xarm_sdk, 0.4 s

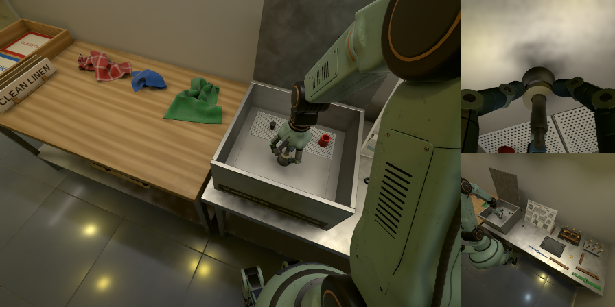R 396 -38 119, 0 0 -100, 99 17 0, 36, tips 0 -26 146, 24 12 146, -22 12 146. Base. Head -8 58. Camera 41 200 736, 52 -7 -85, -14 -99 0
arm.set_servo_cartesian([395.9, -38.5, 119.2, -179.9, -0.1, 99.9])
arm.set_gripper_position(214)
arm.move_thumb(0.0, -25.5, 146.3)
arm.move_index(24.2, 12.4, 146.0)
arm.move_middle(-21.8, 12.0, 145.8)
base.move(0.0, 0.0, 0.0)
head.move(-8.0, 58.0)

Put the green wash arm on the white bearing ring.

arm.set_servo_cartesian([395.8, -39.4, 129.8, -179.9, -0.1, 99.8])
arm.set_gripper_position(354)
arm.move_thumb(0.0, -42.1, 146.4)
arm.move_index(36.2, 20.4, 146.1)
arm.move_middle(-35.8, 21.1, 145.9)
base.move(-0.2, -0.1, 0.0)
